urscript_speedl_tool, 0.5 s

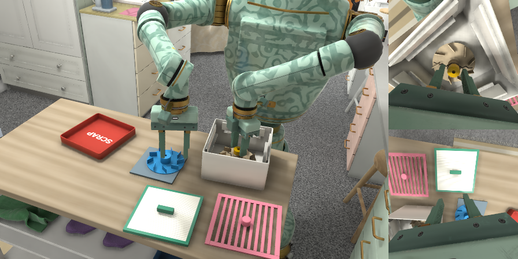R -33 535 692, 0 99 -14, -100 0 -1, 47. L 157 623 839, -1 100 0, 44 1 -90, 39. Base. Camera 693, 2 56 83, 100 -3 0

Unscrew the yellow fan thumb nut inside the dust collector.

speedl(in_tool([0.000, 0.000, 0.000, 0.00, 0.00, 0.00]), a=5) # right
rq_move(147) # right
speedl(in_tool([-0.001, 0.001, 0.000, -0.01, 0.01, -0.09]), a=5) # left
rq_move(202) # left
set_base([0.000, 0.000, 0.000])
